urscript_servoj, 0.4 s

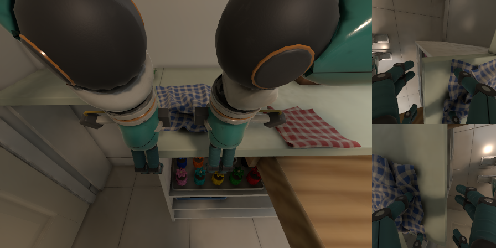R joints 61 36 -74 117 40 -90 -89, 386 -59 800, 34 -1 -94, -94 0 -34, 86, tips 0 -52 145, 12 51 146, -12 51 147. L joints 106 30 -123 117 -127 52 127, 382 67 799, 33 0 -94, 94 0 33, 79, tips 0 49 146, 12 -47 147, -12 -48 147. Torso joints 485. Base. Head 0 44. Camera 190 0 1045, 72 0 -69, 0 -100 0
servoj([1.0716, 0.6282, -1.2949, 2.0344, 0.7015, -1.5714, -1.5504]) # right
rq_move(82) # right
set_thumb([0.000, -0.052, 0.145]) # right
set_index([0.012, 0.051, 0.146]) # right
set_middle([-0.012, 0.051, 0.147]) # right
servoj([1.8562, 0.5206, -2.1500, 2.0488, -2.2086, 0.9031, 2.2088]) # left
rq_move(95) # left
set_thumb([0.000, 0.049, 0.146]) # left
set_index([0.012, -0.047, 0.147]) # left
set_middle([-0.012, -0.048, 0.147]) # left
set_torso([0.485])
set_base([0.000, 0.000, 0.0000])
set_head([0.0006, 0.7674])

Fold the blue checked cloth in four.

servoj([1.0656, 0.6269, -1.3014, 2.0339, 0.6903, -1.5664, -1.5473]) # right
rq_move(101) # right
set_thumb([0.000, -0.044, 0.145]) # right
set_index([0.012, 0.047, 0.146]) # right
set_middle([-0.012, 0.047, 0.147]) # right
servoj([1.8510, 0.5139, -2.1547, 2.0428, -2.2138, 0.8995, 2.2136]) # left
rq_move(100) # left
set_thumb([0.000, 0.046, 0.145]) # left
set_base([0.000, 0.000, -0.0003])
